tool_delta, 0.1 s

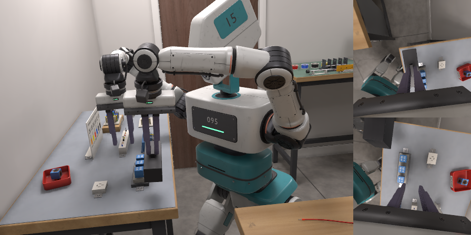R -213 404 959, 0 100 0, -100 0 -5, 46. L -96 360 776, -6 99 13, -100 -6 -6, 11. Base. Camera 1415, -3 33 94, 100 8 0

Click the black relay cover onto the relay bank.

R491552493500500500500 L452520510502505500489 B500500500
